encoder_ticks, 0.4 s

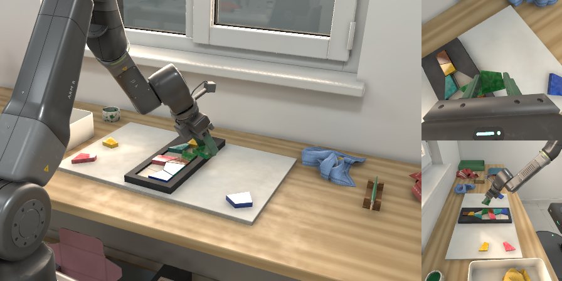R joints -7 45 93 -48 23 74, 677 -34 84, 47 -23 -85, -44 -90 0, 50. Torso joints 378. Base. Camera -330 -565 605, 81 42 -41, 47 -88 3
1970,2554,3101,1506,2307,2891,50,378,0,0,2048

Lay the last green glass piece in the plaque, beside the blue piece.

1849,2553,3104,1520,2549,3295,40,378,0,0,2048
